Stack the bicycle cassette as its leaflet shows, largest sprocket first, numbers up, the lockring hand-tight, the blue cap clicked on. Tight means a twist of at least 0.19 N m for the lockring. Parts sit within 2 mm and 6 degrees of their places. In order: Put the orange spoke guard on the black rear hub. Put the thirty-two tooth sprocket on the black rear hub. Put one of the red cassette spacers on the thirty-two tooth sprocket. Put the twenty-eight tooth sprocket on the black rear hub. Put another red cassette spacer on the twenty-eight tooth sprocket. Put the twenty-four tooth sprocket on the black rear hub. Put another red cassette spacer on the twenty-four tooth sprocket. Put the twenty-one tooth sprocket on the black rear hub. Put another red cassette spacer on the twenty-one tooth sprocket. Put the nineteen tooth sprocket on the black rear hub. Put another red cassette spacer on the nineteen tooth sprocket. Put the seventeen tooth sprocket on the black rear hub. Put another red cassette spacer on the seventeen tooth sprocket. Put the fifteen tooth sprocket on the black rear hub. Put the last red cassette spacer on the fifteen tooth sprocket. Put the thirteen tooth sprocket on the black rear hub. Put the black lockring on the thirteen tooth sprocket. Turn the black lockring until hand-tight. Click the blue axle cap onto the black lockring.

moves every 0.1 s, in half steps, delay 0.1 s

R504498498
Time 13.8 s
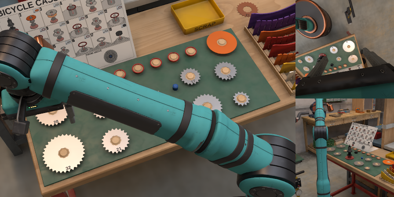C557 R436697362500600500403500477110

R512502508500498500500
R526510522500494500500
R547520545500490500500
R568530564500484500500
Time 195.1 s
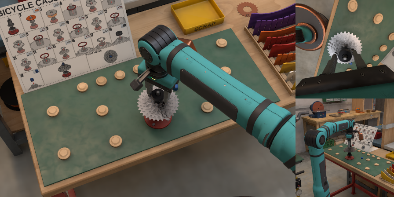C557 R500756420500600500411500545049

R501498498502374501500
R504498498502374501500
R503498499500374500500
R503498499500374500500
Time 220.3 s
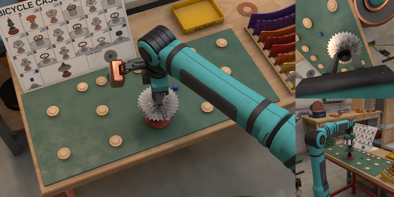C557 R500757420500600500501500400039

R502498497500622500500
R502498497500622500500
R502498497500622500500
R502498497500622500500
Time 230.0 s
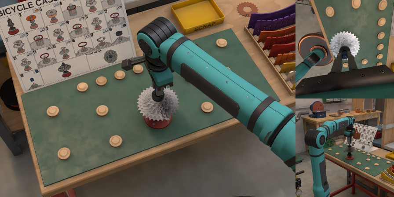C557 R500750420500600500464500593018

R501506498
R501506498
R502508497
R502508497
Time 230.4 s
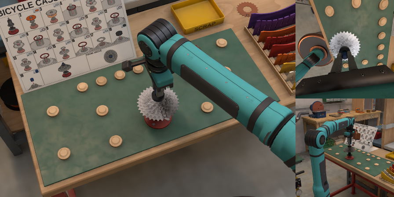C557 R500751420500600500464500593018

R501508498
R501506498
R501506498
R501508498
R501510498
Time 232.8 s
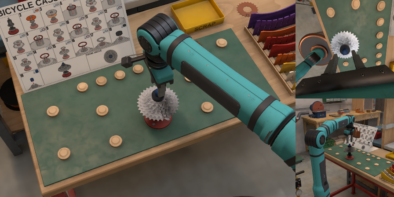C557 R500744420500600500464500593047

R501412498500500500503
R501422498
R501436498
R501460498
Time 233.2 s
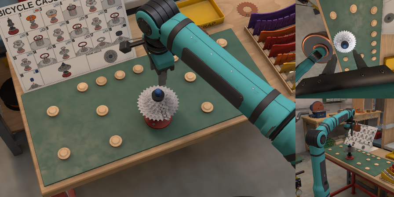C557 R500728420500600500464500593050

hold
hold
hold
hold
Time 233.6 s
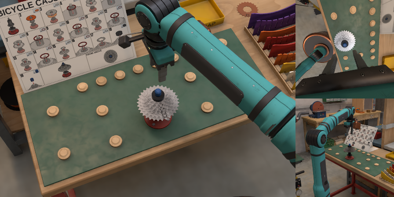C557 R500726420500600500464500593050

hold
hold
hold
hold
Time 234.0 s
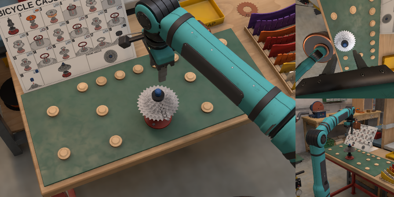C557 R500726420500600500464500593050

hold
hold
hold
hold
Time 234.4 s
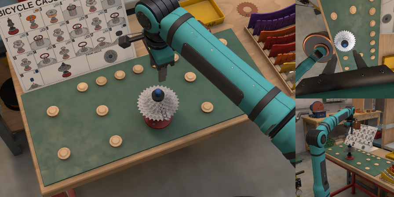C557 R500726420500600500464500593050

done
